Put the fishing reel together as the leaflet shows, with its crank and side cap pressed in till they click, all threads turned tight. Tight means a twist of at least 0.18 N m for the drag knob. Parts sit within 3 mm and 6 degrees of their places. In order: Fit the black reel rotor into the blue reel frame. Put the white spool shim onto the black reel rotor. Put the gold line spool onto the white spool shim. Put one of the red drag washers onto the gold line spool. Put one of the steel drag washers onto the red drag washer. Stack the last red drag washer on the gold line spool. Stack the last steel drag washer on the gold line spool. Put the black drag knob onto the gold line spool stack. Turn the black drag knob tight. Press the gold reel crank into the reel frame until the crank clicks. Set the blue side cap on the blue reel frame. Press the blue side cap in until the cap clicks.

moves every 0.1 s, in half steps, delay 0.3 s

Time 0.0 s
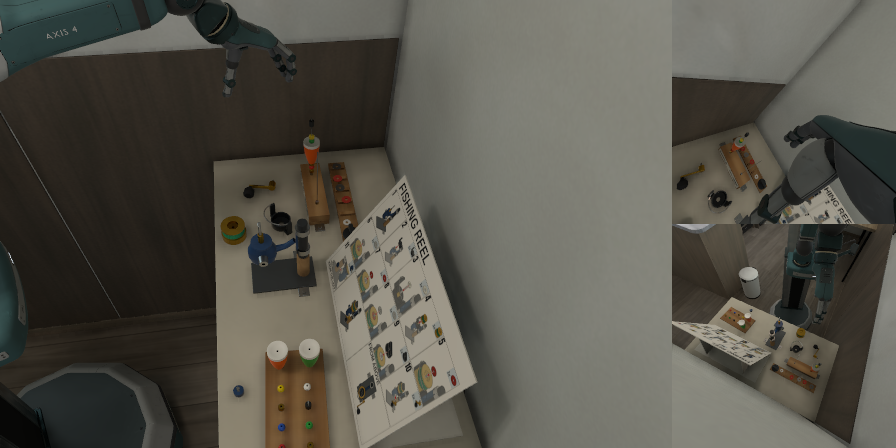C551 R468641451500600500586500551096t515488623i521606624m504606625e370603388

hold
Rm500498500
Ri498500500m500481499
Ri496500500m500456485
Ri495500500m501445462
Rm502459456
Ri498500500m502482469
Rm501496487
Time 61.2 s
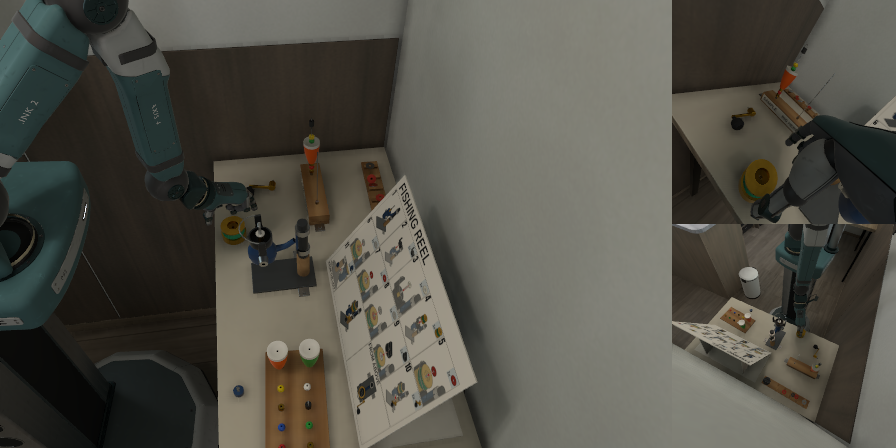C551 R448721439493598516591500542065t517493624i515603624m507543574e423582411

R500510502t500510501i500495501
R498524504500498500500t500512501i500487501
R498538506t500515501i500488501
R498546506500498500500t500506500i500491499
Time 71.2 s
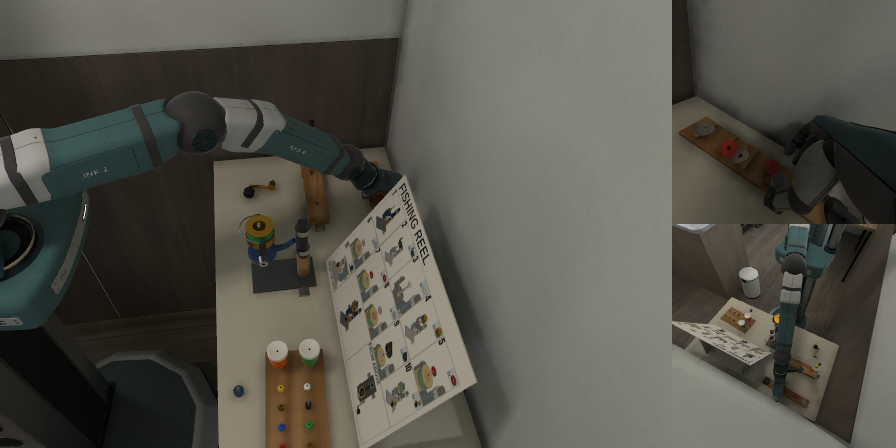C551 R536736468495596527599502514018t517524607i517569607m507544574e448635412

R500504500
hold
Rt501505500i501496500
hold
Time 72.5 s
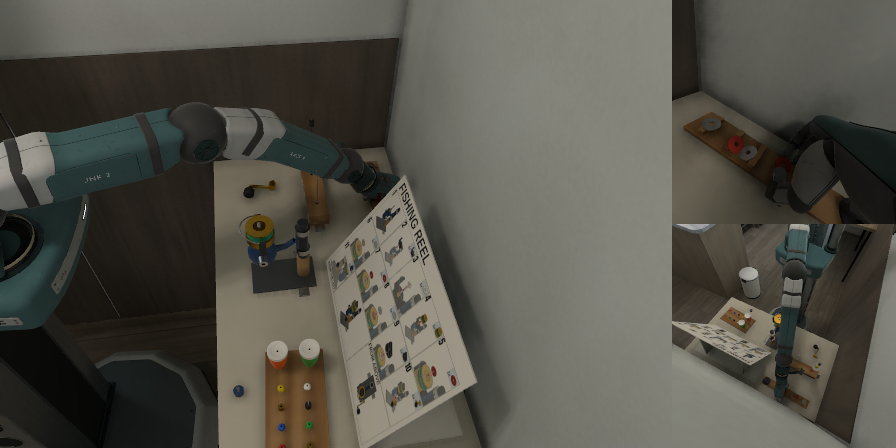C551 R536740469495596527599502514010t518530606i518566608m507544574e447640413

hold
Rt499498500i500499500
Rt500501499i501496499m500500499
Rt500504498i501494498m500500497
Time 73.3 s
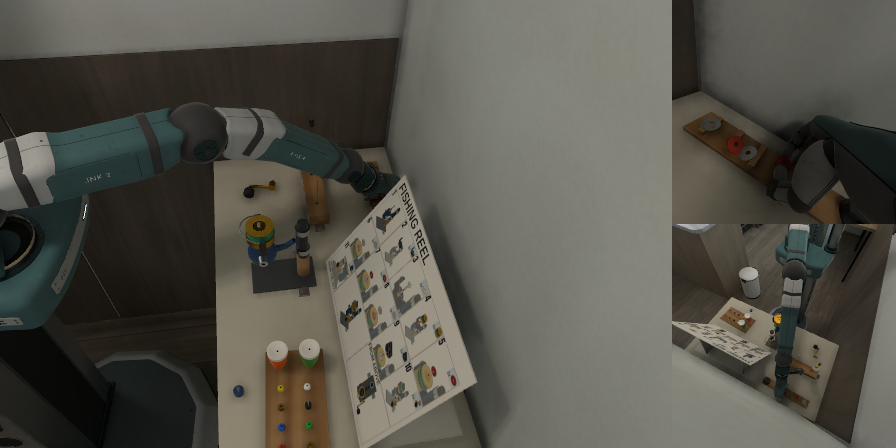C551 R536740469495596527599501514008t518532606i518565607m507544573e447640413

R488458488500500498500t500503499i500497499m500500497
R472452476t500502499i500498499m500500497
R452446458m500500497
R433442443498500500500
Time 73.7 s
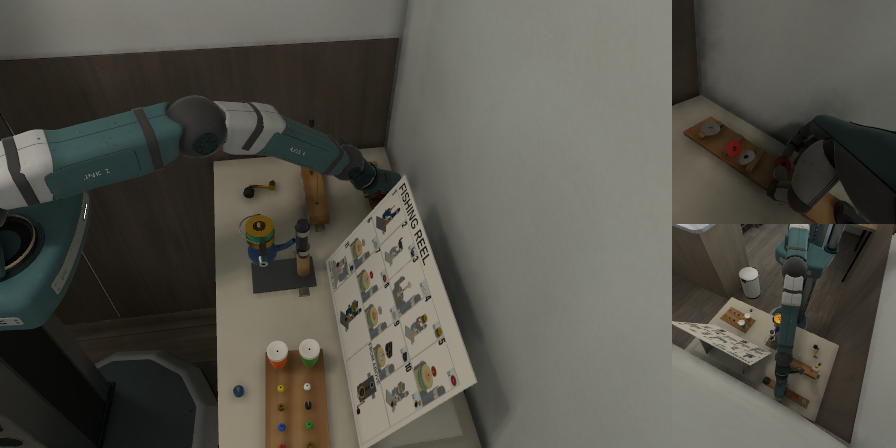C551 R536736469495596527599501514008t518532606i518565608m507544569e447637413

R421442435498502500500t500504498i500497498m500501498
R417442431500502500500i500496498m500501498
R417444431500504500500t501505498i501495498
R419446431500504500500t501506497
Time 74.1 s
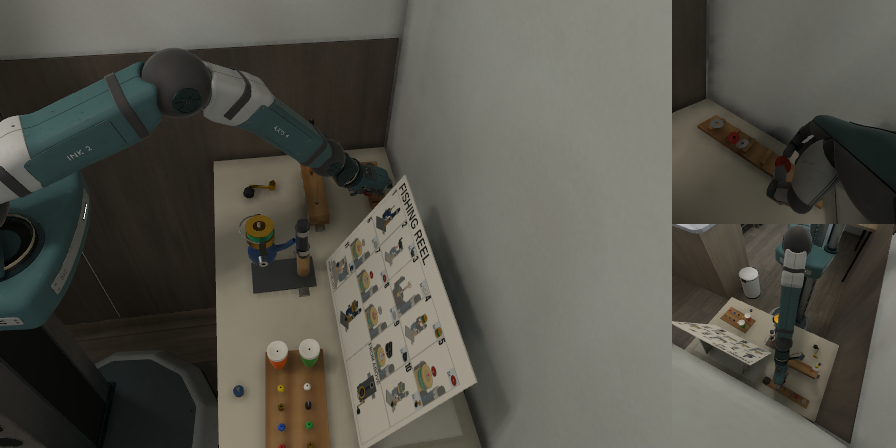C551 R524724459496596527599500514008t518532606i518565608m507544565e445614410

R417446431500506502500t501507497i501494498m500500499
R415446431500506502500
R415448431500506502500
R413448433500506504500
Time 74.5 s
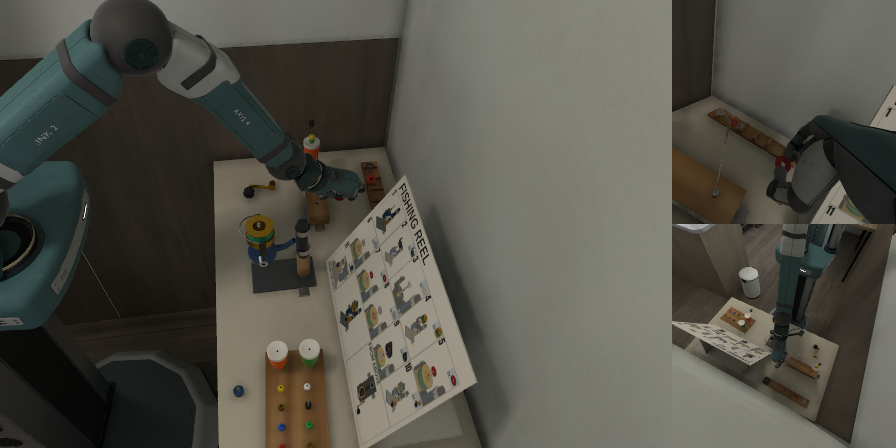C551 R506712444499596528599498510008t518532606i518565607m507545564e437591403

R413450433500508504500
R413452433500508504500
R415458437498506504500
R425466441498506502500
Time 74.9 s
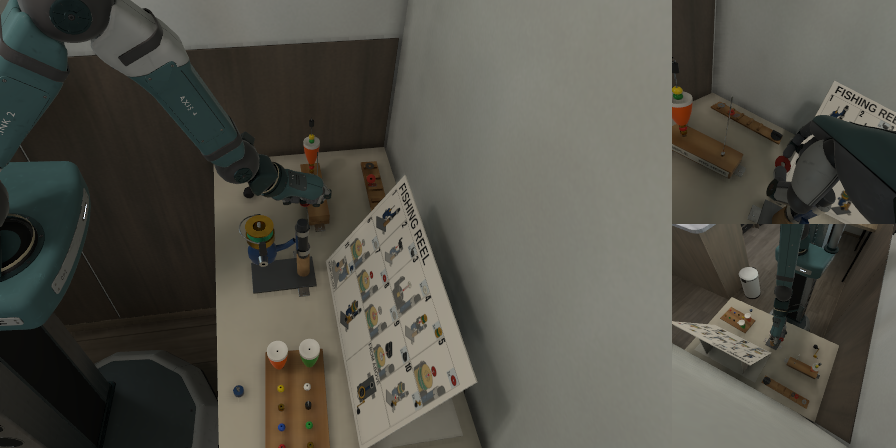C551 R487700429499596528600499505008t518532606i518564608m507545563e424574394

R446478453498506502500
R466494466498504502500
R488510480498504502500i501495498
R502518492t500504498i500497499
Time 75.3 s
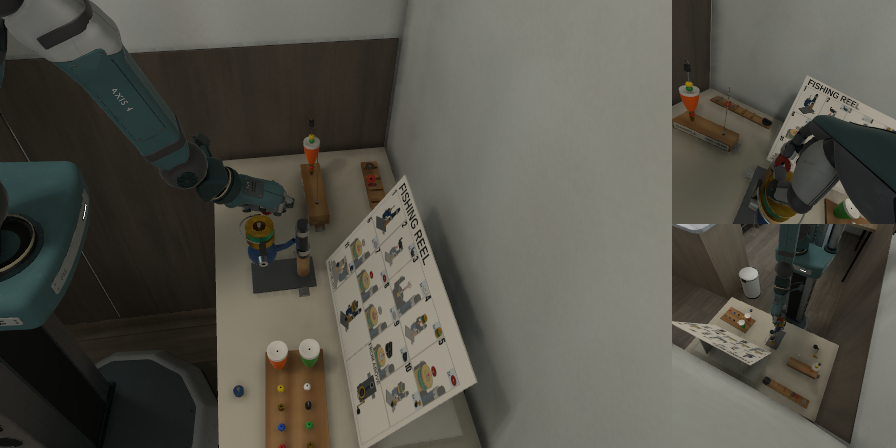C551 R470692415500596528600500500008t518532606i518564608m507545563e410562386

R506514498i500498499m500500501
hold
Rm500499502
hold
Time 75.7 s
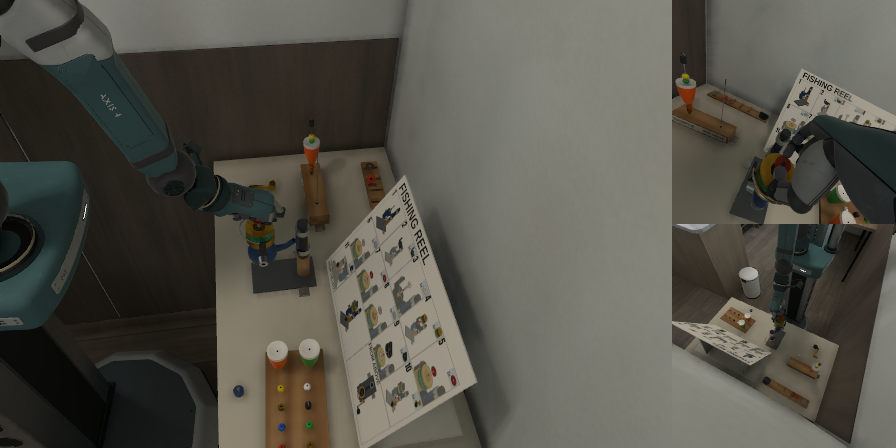C551 R468694412500596527600501498008t518532606i518565608m507545563e408561384

hold
R500504500
R500508500
R500508500
R502506500
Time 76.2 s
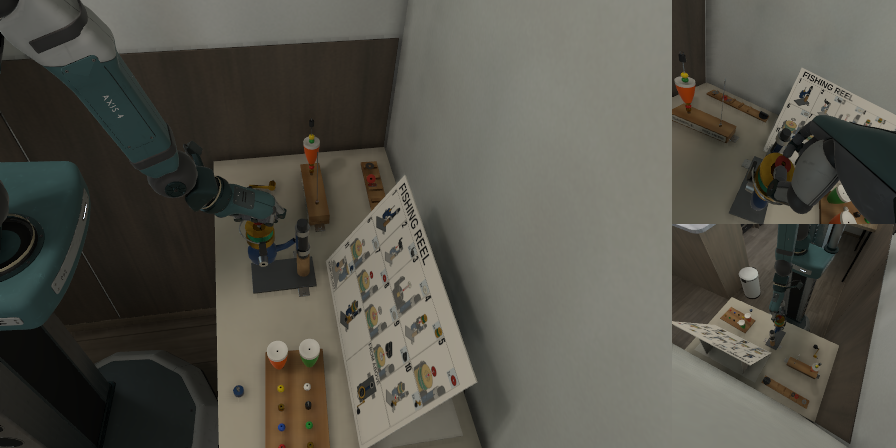C551 R468694412500596527600501498008t518532606i517565608m507544565e409562384

hold
R500504500
R500506500t500503499
R500506500
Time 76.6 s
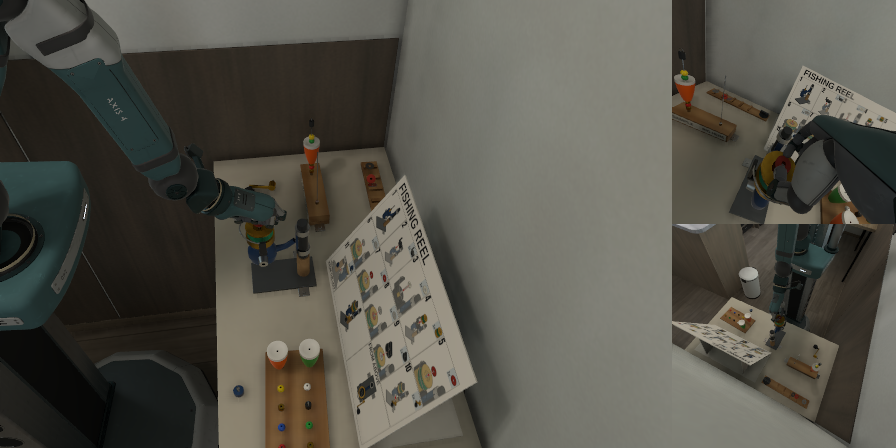C551 R468695412499596527600501498008t518532606i517565608m507544565e411563385

R500504500
hold
hold
R500502500t500502499
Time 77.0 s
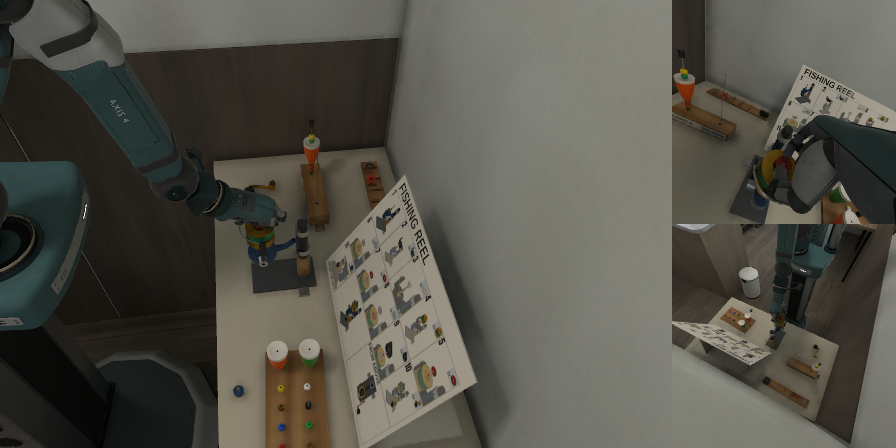C551 R468697412499596527600501498008t518532606i517565608m507544565e412563385

Rt500501500i500499500
R500498500t500499500i500501500
R502490500t500496500i500503500
R504472502t499495501i499505500
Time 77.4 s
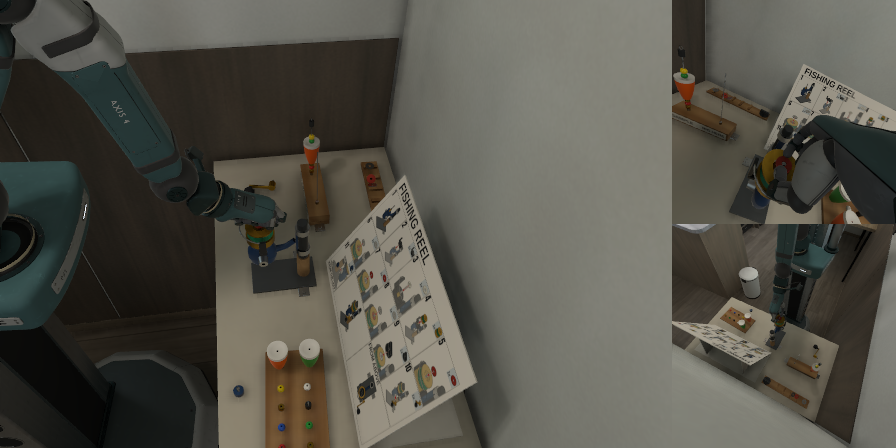C551 R468697412499596527600501498008t518532606i517565608m507544565e412564385

R508456506t499495500i499503500m500500501
R524460522500496500500t500496500m500499505
R542476538498492500500t500497500m500500506
R567500557498490500500m500500506
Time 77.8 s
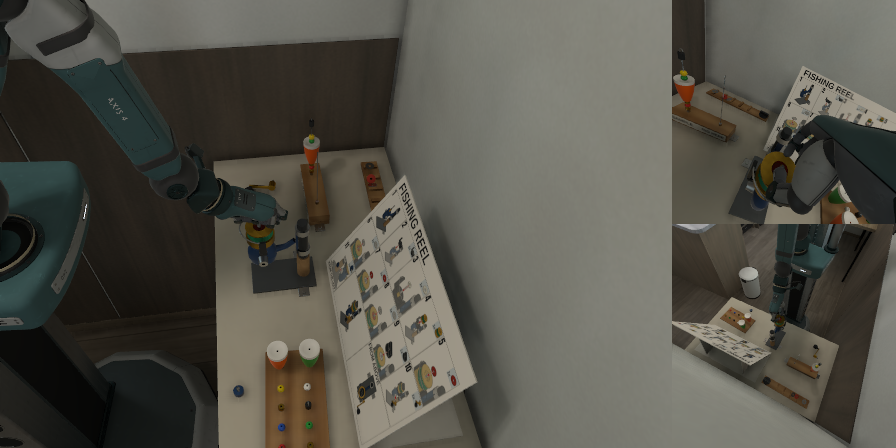C551 R468694412499596527600501498012t518529606i517568608m507544565e409562384

R583518571498488500500m500500505
R589532579498488500500
R589540579498490498500
R589546577498490498500
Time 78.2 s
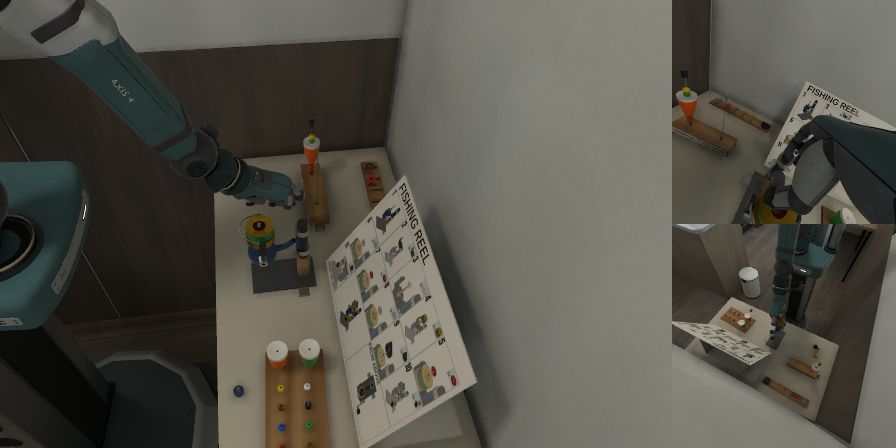C551 R477689420498596526600501503017t517525606i517569608m507544571e409562386

R587550575498490498500
R587552577498492498500
R585554575500492498500
R583558575498492498500
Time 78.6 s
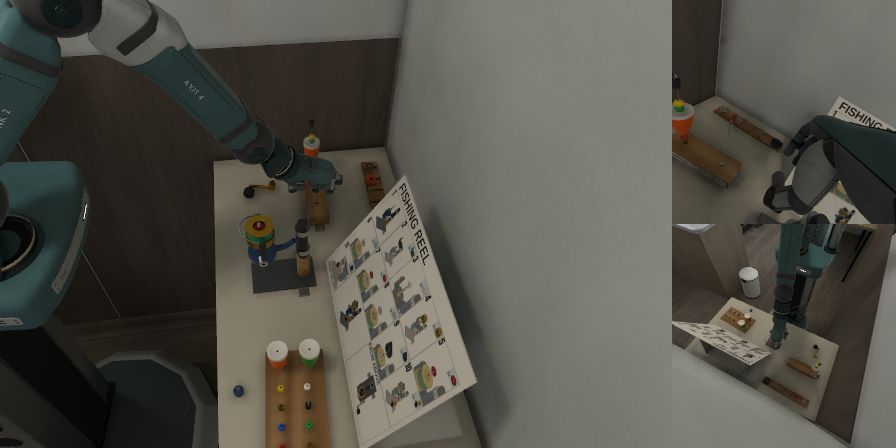C551 R497697436496597524599502511017t517525607i517569608m507543574e424575396

R581560575498492498500
R579564575500492498500
R573568573500494498500
R561572567500494498500
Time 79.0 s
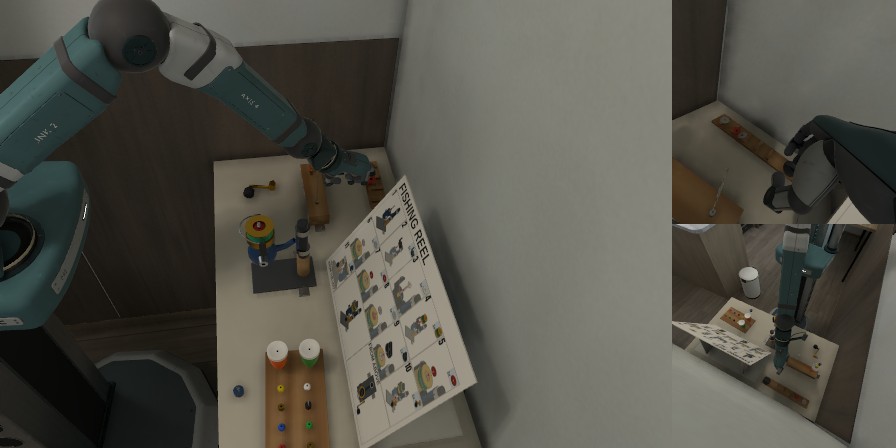C551 R515709453494597522598502518017t517525607i517569608m507543574e437594405

R547574560500494496500
R522562542500494496500
R504544524
R498522510
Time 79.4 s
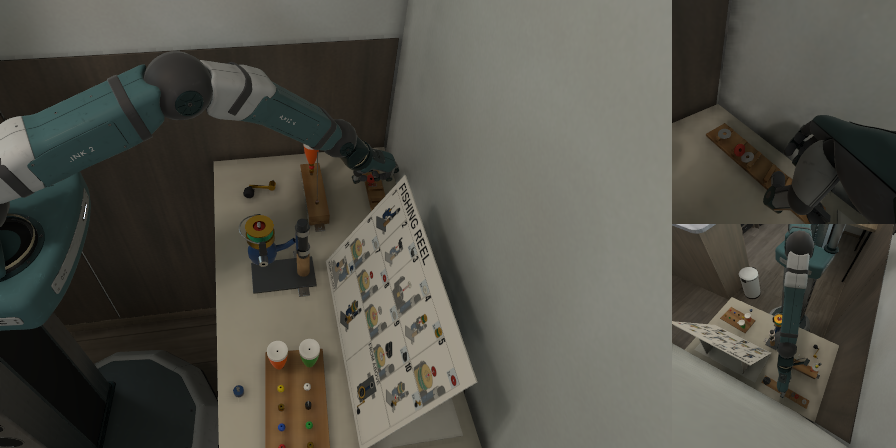C551 R529721467493598520597503523017t517525607i517569608m507543574e445621413

hold
R500502500
hold
R500500500500500500500
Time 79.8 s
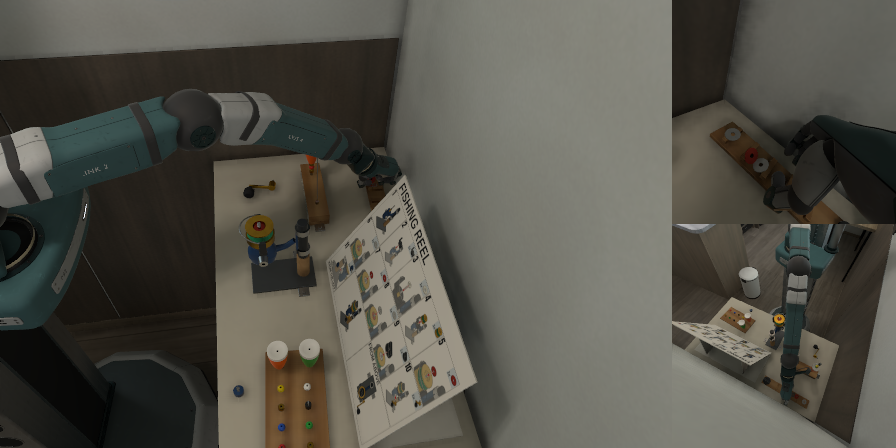C551 R533733475493598519596501526017t517525607i517569608m507543574e446636415

R498506508
R494512518502500500500
R492520524
R490526524502500500500
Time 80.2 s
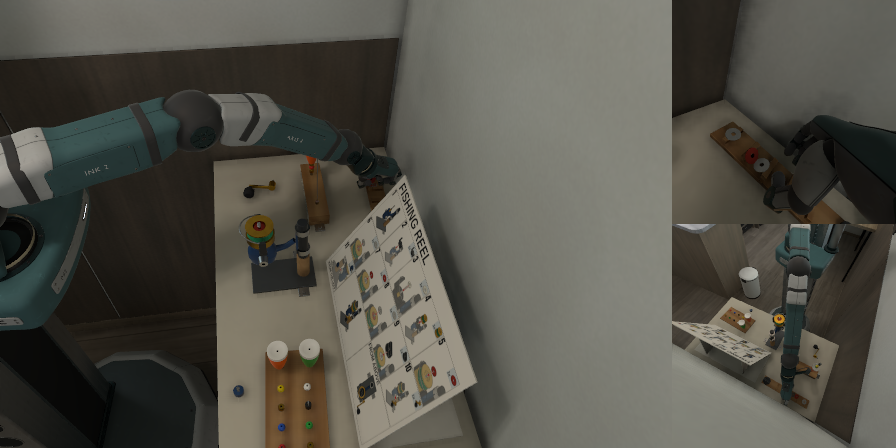C551 R533733476493598520596501526017t517525607i517569608m507543574e446636415

R494526516502500500500
R498520508
R498512502
hold
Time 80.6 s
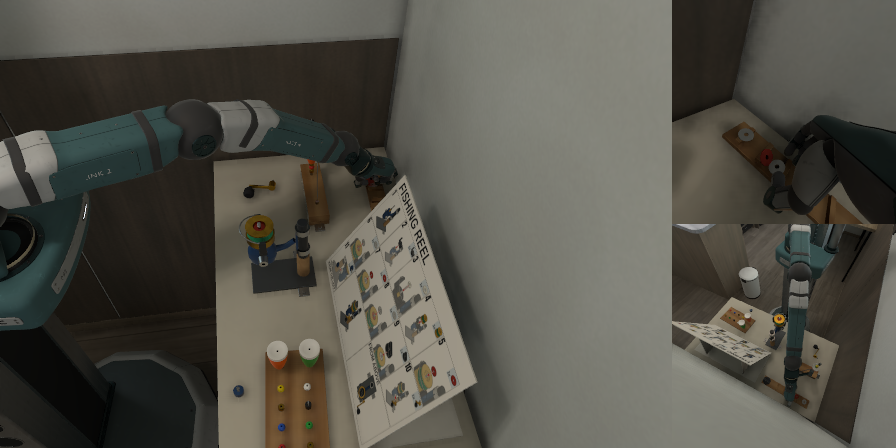C551 R532738480493597521596501527017t517525607i517569608m507543574e444642417

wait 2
Rt500505500i500495500
hold
Ri500495500
Ri500495500
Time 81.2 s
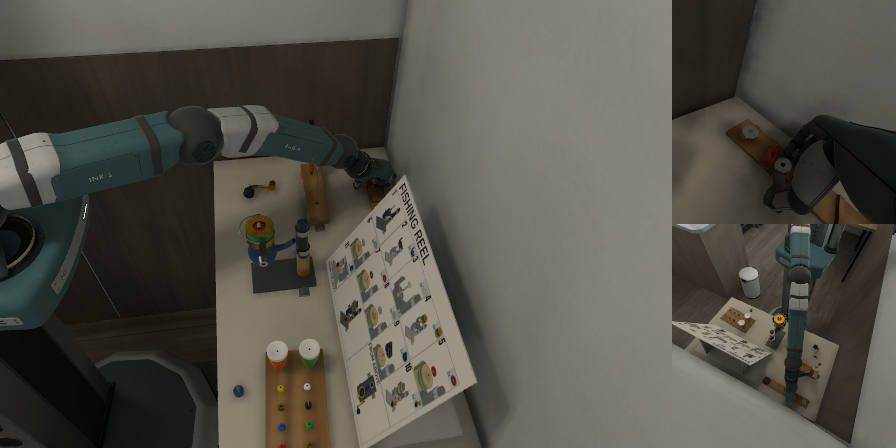C551 R531740481493597522596501527017t517525607i517569608m507543574e444645417

Rt500501500i500495500
Rt500498500i500499500
Rt500501498i500498498m500500499
Rt500504498i501496497m500500497
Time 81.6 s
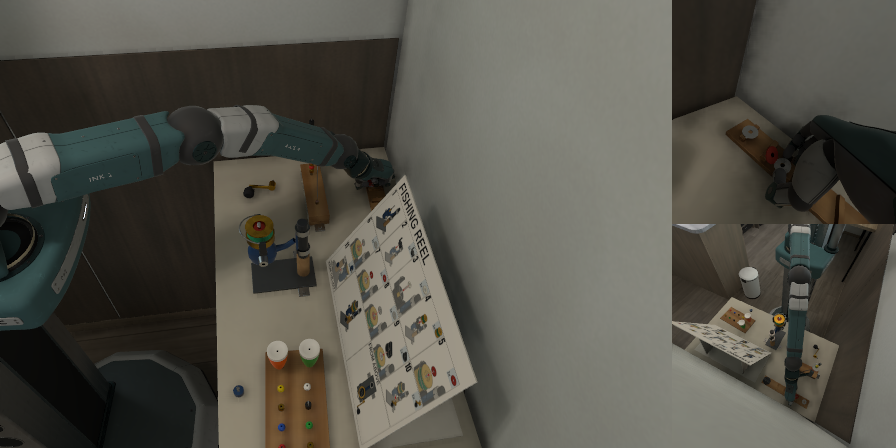C551 R531740481493597522596501527010t517529607i518564608m507543574e444645417

Rt501508497i502492496
Rm500500497
R500492500m500500497
R502478500i501492497m500500497
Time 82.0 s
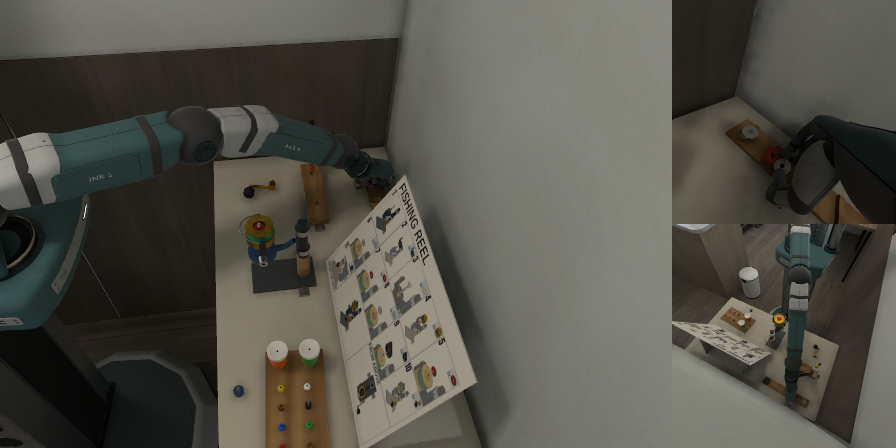C551 R531740481493597522596501527009t517529606i518562608m507543573e444645417

R496468494m500500497
R484464482498500500500m500500497
R466460462496498500500
R447452441494498500500m500500497
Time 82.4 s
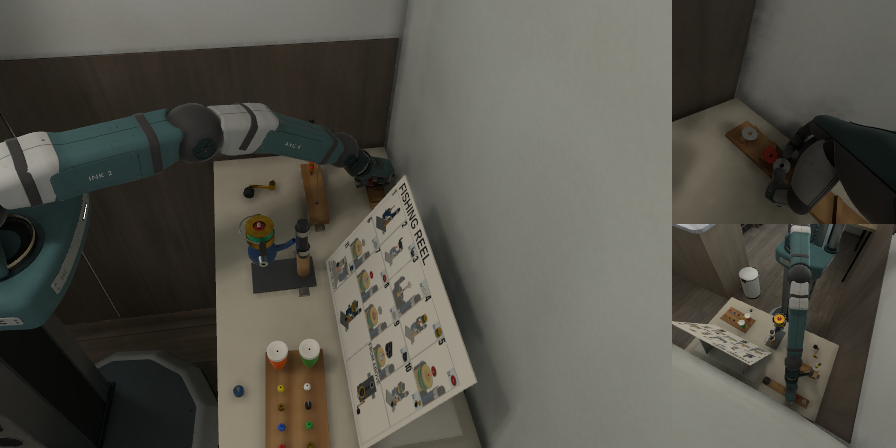C551 R532738481493597522596501527009t518529607i519562608m507543569e444643417

R433444427494498502500
R427442421494500504500
R425442417494502504500m500501498
R425444415496504504500
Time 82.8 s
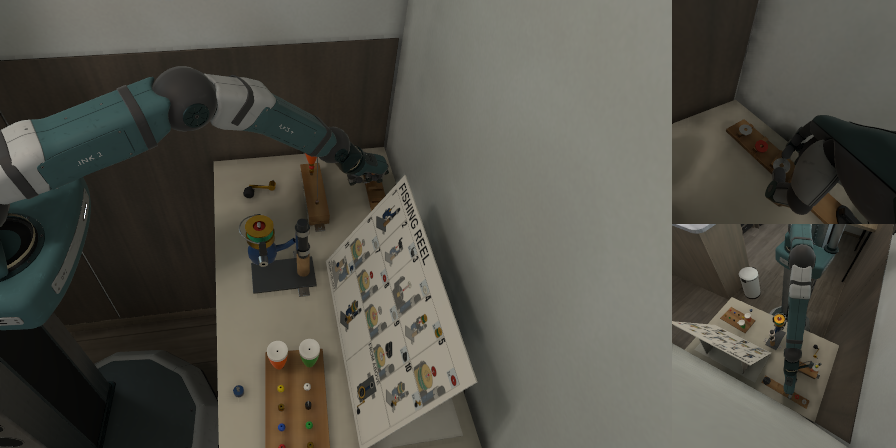C551 R525730473493598520596501528008t518530607i518562609m507544566e444622416

R423444415498506504500
R423444417500508504500
R423444419500510504500
R421446419502512504500
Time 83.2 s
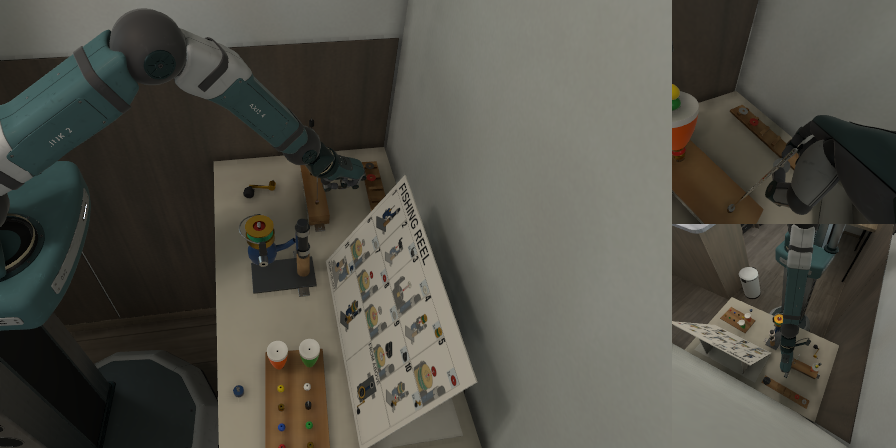C551 R509717455492598517597503526009t518530607i518562609m507544563e437596408

R419448419502512502500
R417450417502512500500
R419454419502514500500
R421458423504514498500
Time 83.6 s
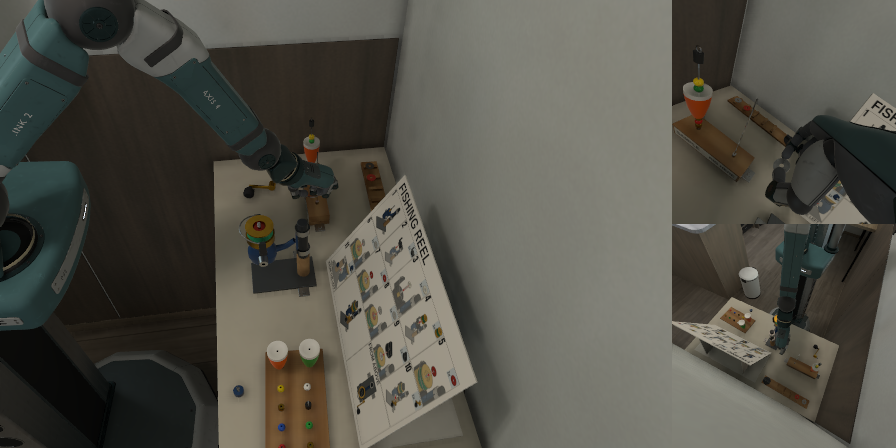C551 R492705437492598519598504519009t518530607i518562609m507545563e427578398

R433468433502512498500
R451482448500508498500
R476500468500506500500
R498514482
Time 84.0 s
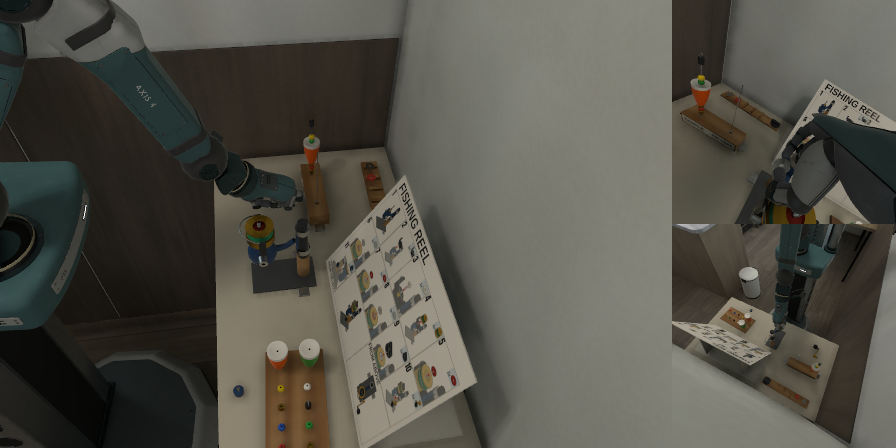C551 R476696422495598522599502510009t518530607i518562609m507545563e412564388

R508518492
hold
R500502498500500500500
hold
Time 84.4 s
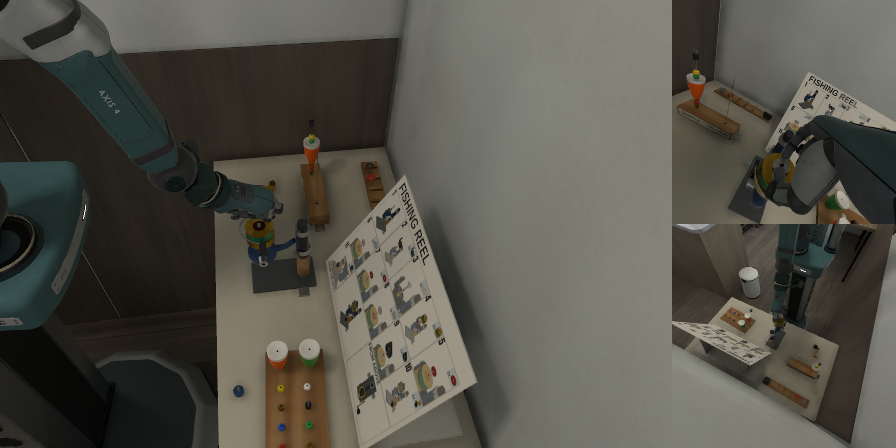C551 R467694412498597523600501504009t518530607i518562609m507545563e408561384

hold
R502500500
hold
hold
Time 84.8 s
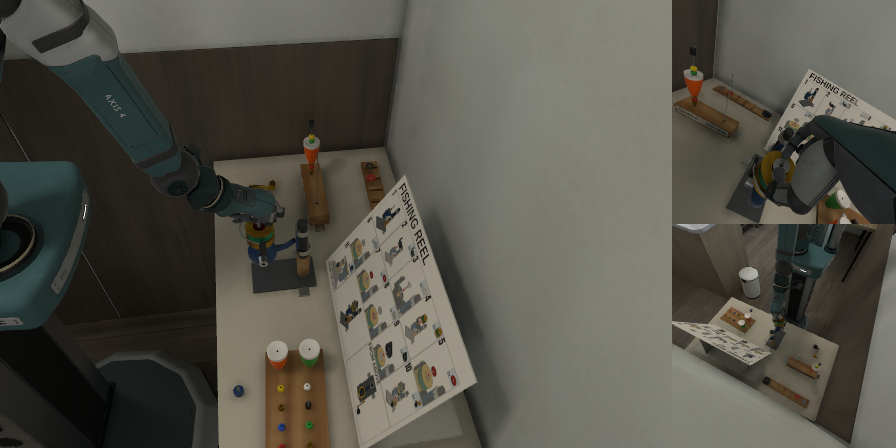C551 R467695412498597523600501504009t518530607i518562609m507545563e410562385

B499500500
B491500500
B478500500
B469500500
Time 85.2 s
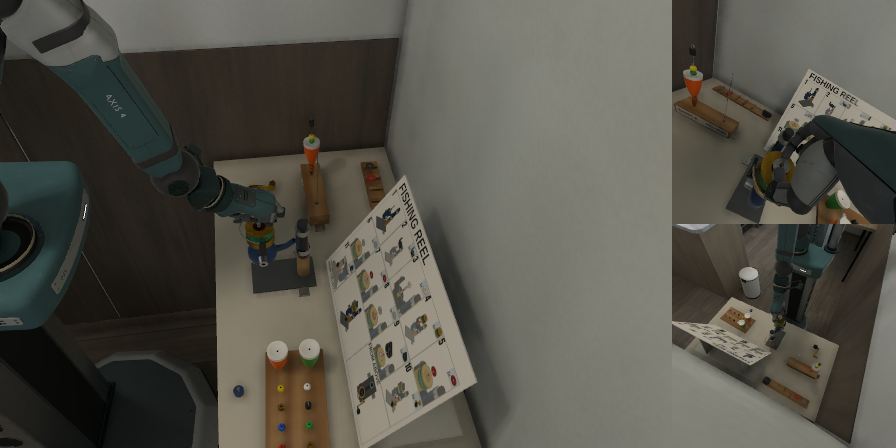C551 R468695412498597523600501504009t518530607i518562609m507545563e410562385

B473500500
B487500500
hold
hold
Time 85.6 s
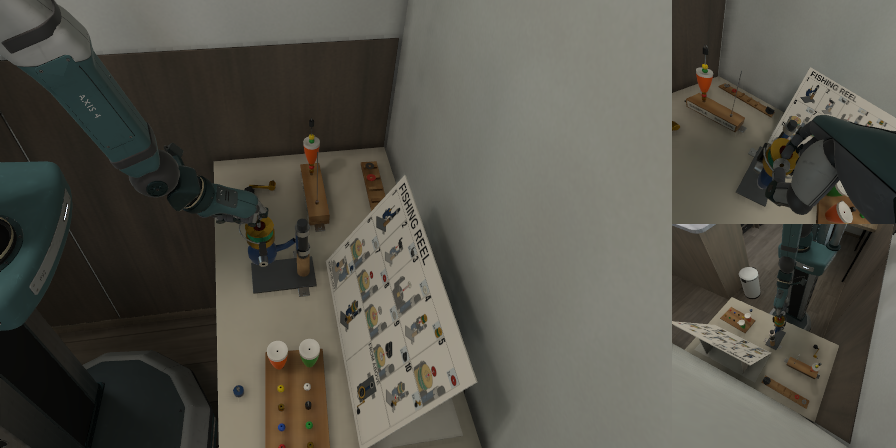C551 R458695411498597523600501504009t518530607i518562609m507545563e402562384

hold
Rt499506497i501491495m500501500
hold
hold
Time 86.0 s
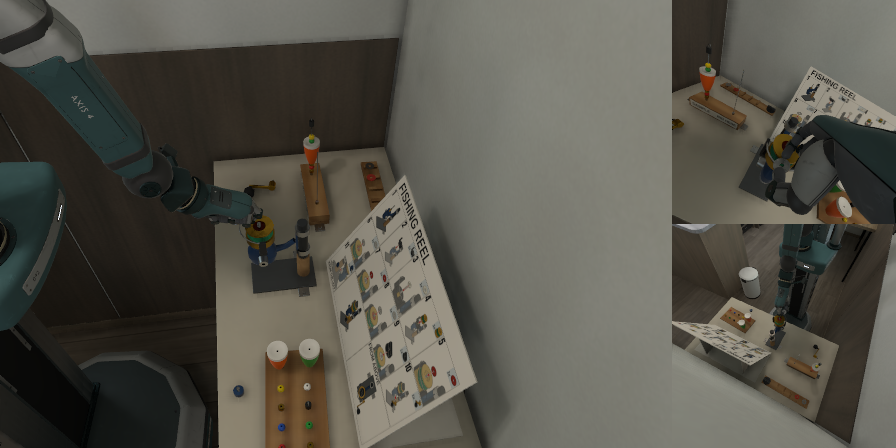C551 R457695411498597523600501504009t518530607i518562609m507545563e398562384

hold
hold
R504498500506506498500
R512498500514516494500
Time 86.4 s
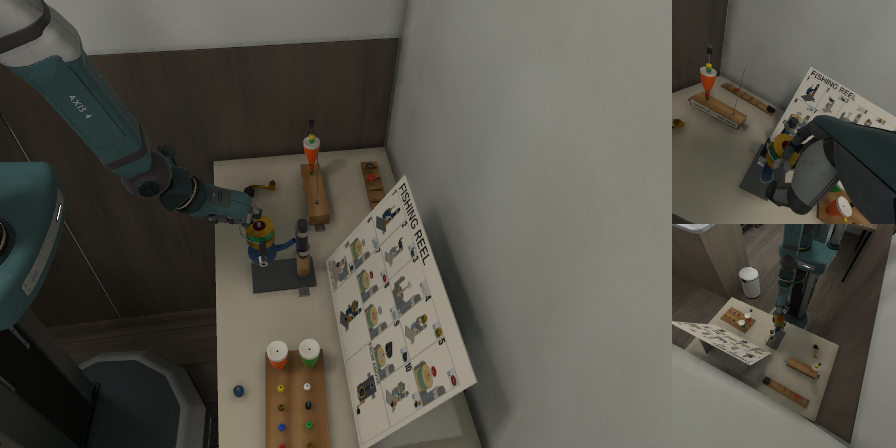C551 R457695411498597523600501504009t518530607i518562608m507545563e398562384

R524498500524526490500
R534498500532532486500
R534496498536532484500
R530496496534528484500
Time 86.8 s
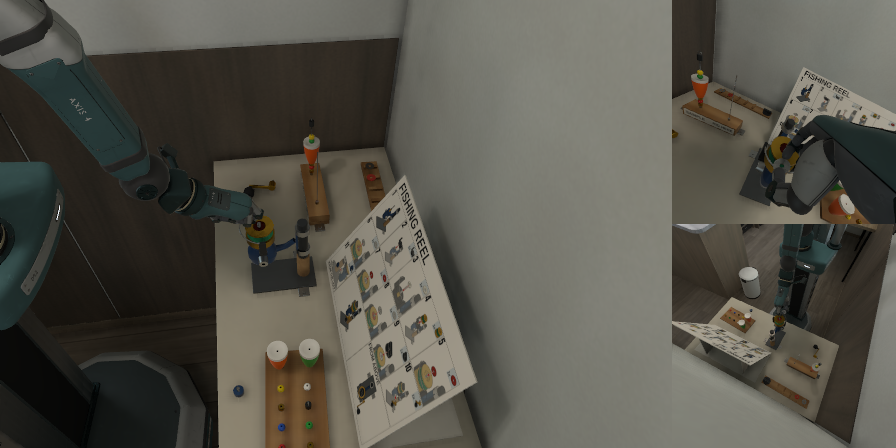C551 R459694411503595530600498496009t518530607i518562608m507545563e399563384

R522502496524520490500
R514506496514510496500
R506504498506504498500
hold
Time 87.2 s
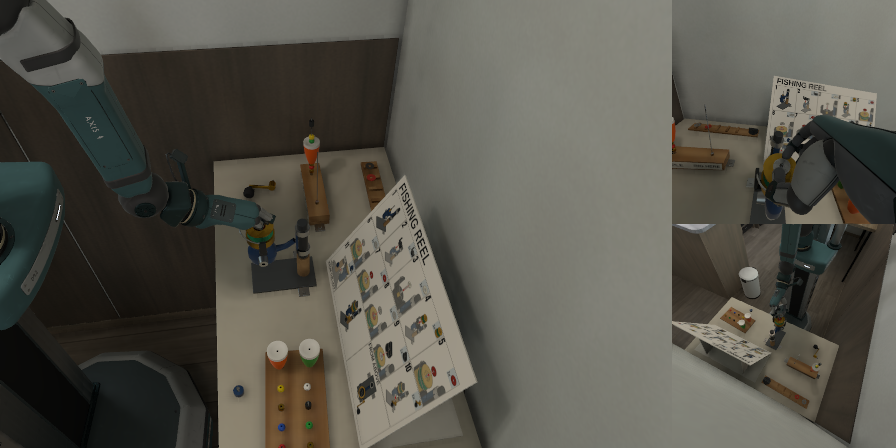C551 R466693412522584549596491472009t518530607i518562608m507545563e406567385

R500500498
hold
hold
R500500498500500500500
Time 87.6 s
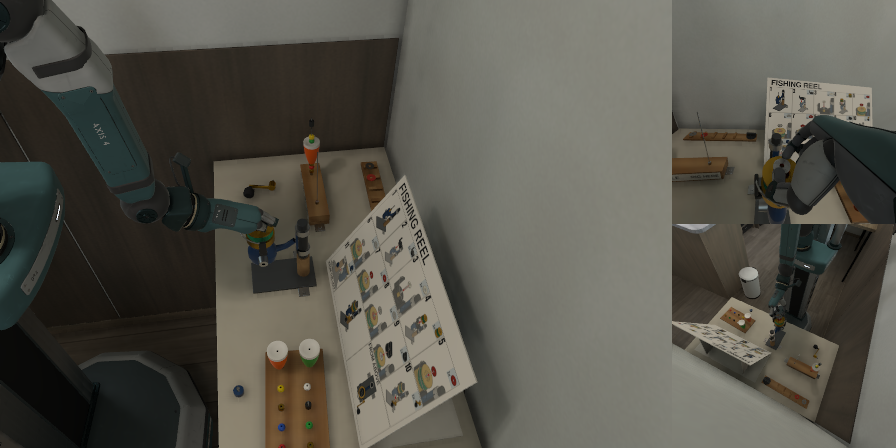C551 R468694412525582552595491469009t518530607i518562608m507545563e409569385

hold
R502502500t498506496
R504506500
R504506500
R504504500
R502504498
R502504498
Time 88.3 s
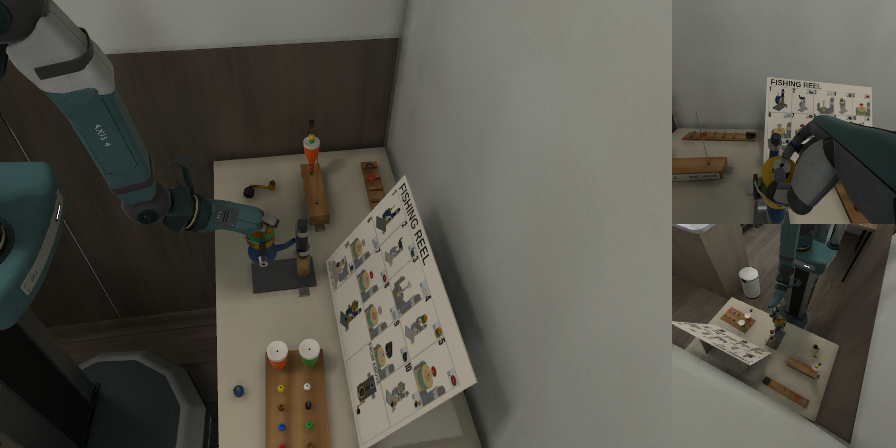C551 R468695412525582552595491469009t518530607i518562608m507545563e410570385

R502502500
hold
R500500502
R498500502
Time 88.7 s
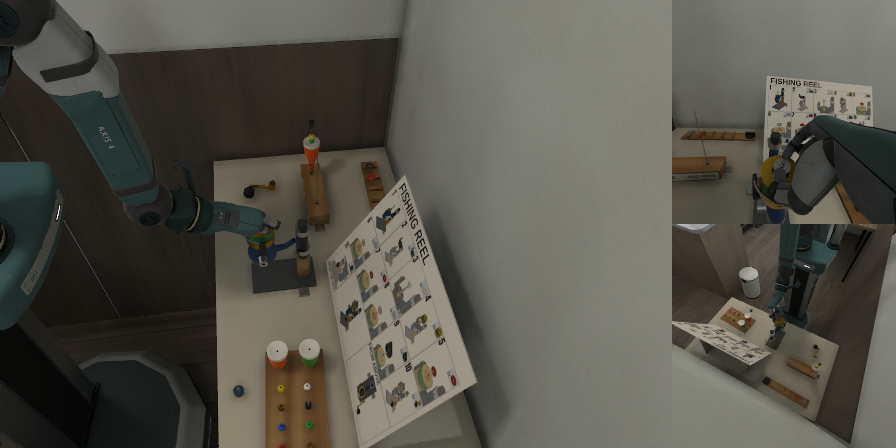C551 R468695411525582552595491469009t517530607i518562608m507545563e411571386

R498500500
R498500498
R498500496
R500500496
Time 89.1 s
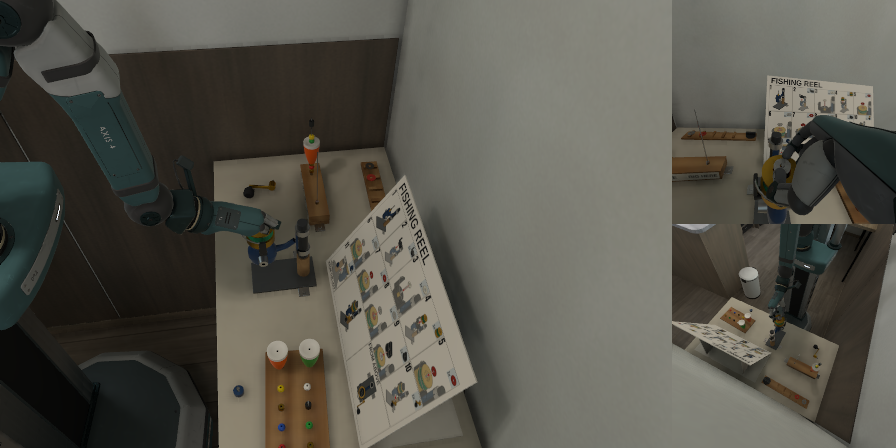C551 R469696412525582552595491469009t517530607i518562608m507545563e411571386

R502500498500500500500
hold
R502500500
hold
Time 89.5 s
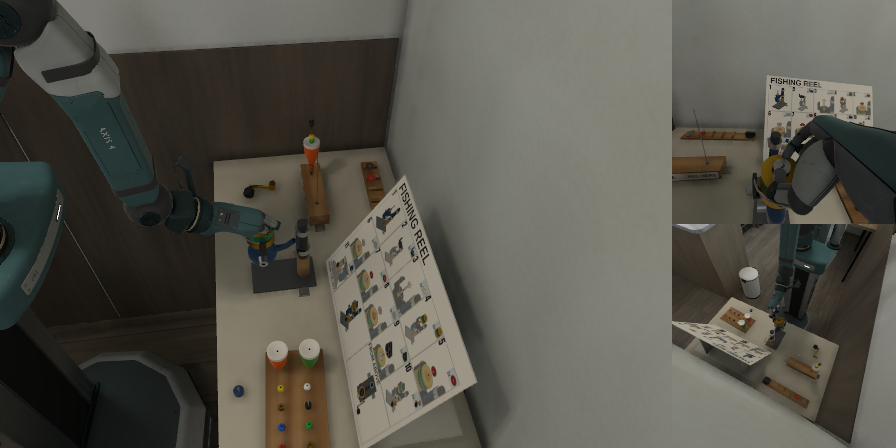C551 R469696411525582552595491469009t517530607i518562608m507545563e411571386

R500500500
R498502500
R498504500
R500504500
hold
